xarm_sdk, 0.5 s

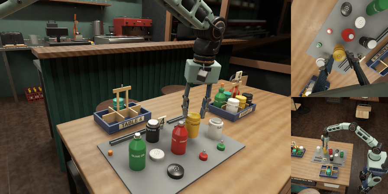R 672 -121 134, 6 9 -99, -79 62 1, 48. Base. Camera 181 -465 416, 57 73 -37, 79 -61 2
arm.set_servo_cartesian([671.8, -121.5, 134.1, 179.7, 6.1, -128.2])
arm.set_gripper_position(298)
base.move(0.0, 0.0, 0.0)

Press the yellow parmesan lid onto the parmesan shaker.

arm.set_servo_cartesian([659.1, -91.7, 158.5, 179.6, 6.2, -124.6])
arm.set_gripper_position(226)
base.move(0.1, 0.0, 0.0)
